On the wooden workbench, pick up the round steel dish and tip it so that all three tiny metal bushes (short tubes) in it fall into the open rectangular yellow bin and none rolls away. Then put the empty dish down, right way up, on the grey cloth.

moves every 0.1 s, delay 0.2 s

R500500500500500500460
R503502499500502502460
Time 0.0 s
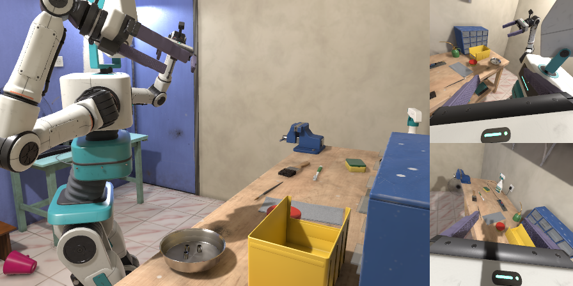C514 R476508455582544536549480415128e398547413 L461509587507538408409465478128e426548670

R508506497501505505460
R513512496502509508500
R517516494502512510460
R518518493501514511460
R518519493501514512471
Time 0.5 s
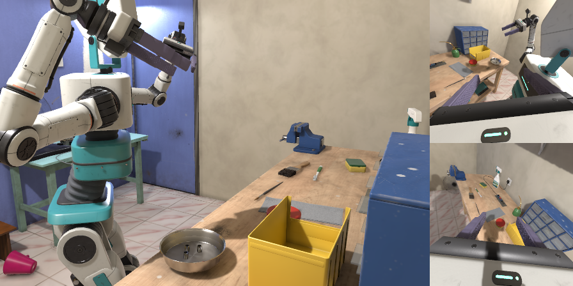C514 R481513453580553527539487409067e398542413 L461509587507538408409465478128e426548670

R518520493501514512500
R517521493501515512500
R516522493500515512500
R516523493500514512500
R515525493499514511500
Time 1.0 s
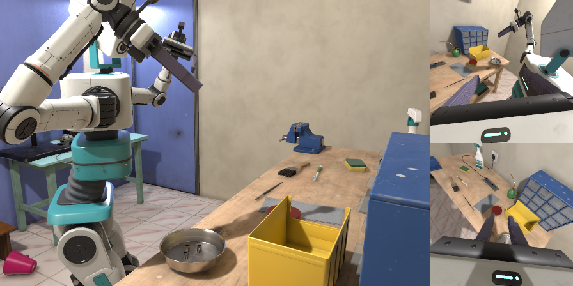C514 R491524450570571507515495401038e401530413 L461509587507538408409465478128e426548670

R514526494499514511500
R513527495498514511500e524483501
R512529494497515511500e527486501
R511532494497515511500e526487502
R510535495497515510500e519479506
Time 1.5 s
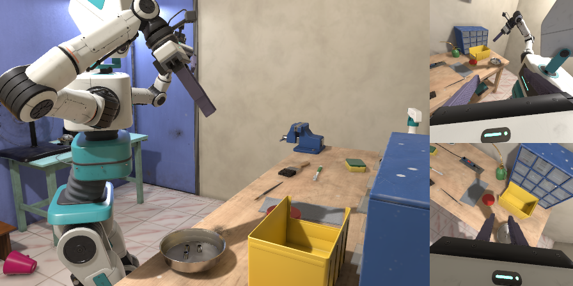C514 R499541446550586486486492401038e413520413 L461509587507538408409465478128e426548670

R508538496496515509500e518476509
R506540497494515509500e525482508
R504544497493515507500
R502549498493515506500
R499552499493515503500
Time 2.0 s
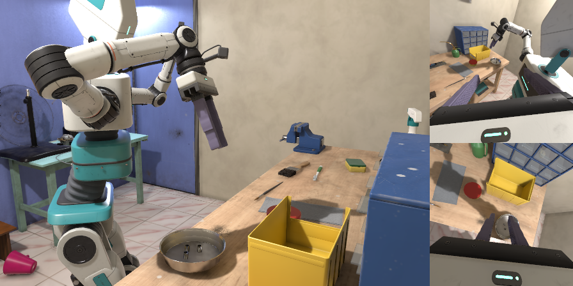C514 R503563444528590465460478411038e426510417 L461509587507538408409465478128e426548670

R495553501492514501500
R492552502492512499500
R490551502492511496500e533499512
R490544502494509495500e530496515
R491533503496506496500
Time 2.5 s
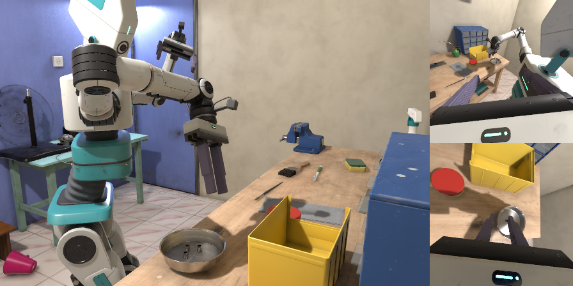C514 R499592444518582446440466428038e445509422 L461509587507539408409465478128e426548670

R494520502498504497500
R497508501
hold
hold
R500501499
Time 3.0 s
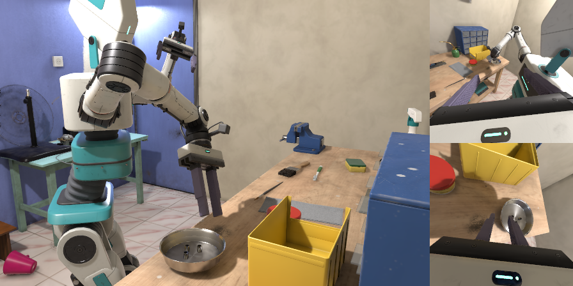C514 R497599445518580443435466432038e452509426 L461509587507538408409465478128e426548670

R502507494
R503514489499500501500
R504518486
R504519485
R504516488
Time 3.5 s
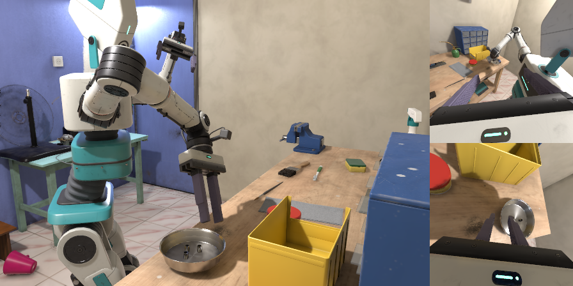C514 R498604441517580442435465432038e453512424 L461509587507538408409465478128e426548670

R503513491
R502510493
R502507495
R501504497
hold
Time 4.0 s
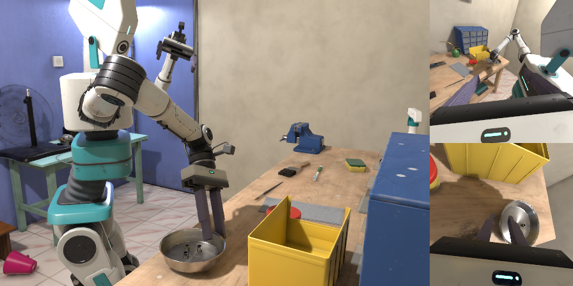C514 R500611435517580442435465432038e452516423 L461509587507538408409465478128e426548670

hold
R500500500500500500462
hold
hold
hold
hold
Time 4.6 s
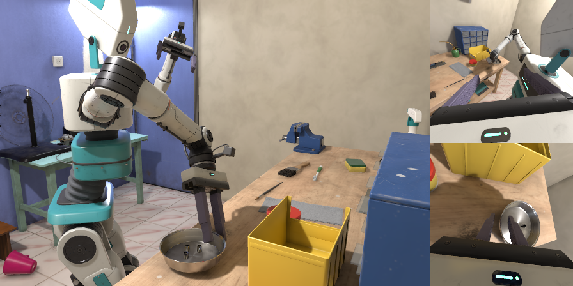C514 R500611435517580442435465432015e452516422 L461509587507538408409465478128e426548670

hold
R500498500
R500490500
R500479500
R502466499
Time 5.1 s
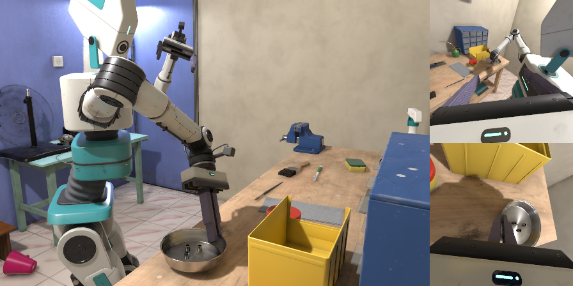C514 R500609435518580443435466432006e451516422 L461509587507538408409465478128e426548670

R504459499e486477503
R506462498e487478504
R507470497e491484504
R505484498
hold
